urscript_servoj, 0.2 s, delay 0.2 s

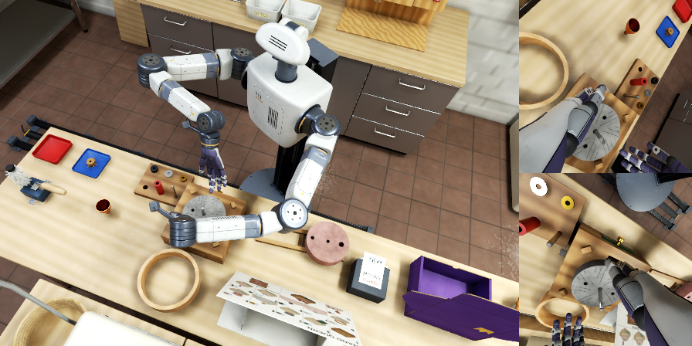R joints 101 24 -89 121 71 -71 -94, 492 47 1076, 85 40 -35, -41 9 -91, 15, tips 56 103 75, 27 143 97, 3 124 124, -14 139 103, -40 123 85. L joints 85 27 -67 59 113 -103 50, 565 98 1087, -80 -45 -40, -54 25 80, 22, tips 56 -104 74, 26 -143 97, 3 -139 115, -16 -118 117, -40 -123 85. Torso joints 681. Base. Camera 774 604 2134, -38 -36 -85, -74 67 4
servoj([1.7578, 0.4205, -1.5568, 2.1034, 1.2457, -1.2355, -1.6481]) # right
rq_move(215) # right
set_thumb([0.056, 0.103, 0.075]) # right
set_index([0.027, 0.143, 0.097]) # right
set_middle([0.003, 0.124, 0.124]) # right
set_ring([-0.014, 0.139, 0.103]) # right
set_little([-0.040, 0.123, 0.085]) # right
servoj([1.4818, 0.4683, -1.1646, 1.0347, 1.9679, -1.8048, 0.8749]) # left
rq_move(196) # left
set_thumb([0.056, -0.104, 0.074]) # left
set_index([0.026, -0.143, 0.097]) # left
set_middle([0.003, -0.139, 0.115]) # left
set_ring([-0.016, -0.118, 0.117]) # left
set_little([-0.040, -0.123, 0.085]) # left
set_torso([0.681])
set_base([0.000, 0.000, 0.0000])

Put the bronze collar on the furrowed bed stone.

servoj([1.8253, 0.4013, -1.5205, 2.1006, 1.3131, -1.3042, -1.6510]) # right
rq_move(183) # right
set_thumb([0.056, 0.104, 0.075]) # right
set_middle([0.004, 0.149, 0.106]) # right
set_ring([-0.017, 0.144, 0.098]) # right
servoj([1.3675, 0.6757, -1.0033, 1.3427, 1.9082, -1.4085, 0.6485]) # left
rq_move(178) # left
set_thumb([0.056, -0.103, 0.075]) # left
set_middle([0.004, -0.153, 0.102]) # left
set_ring([-0.018, -0.143, 0.100]) # left
set_torso([0.680])
set_base([0.000, 0.000, -0.0002])
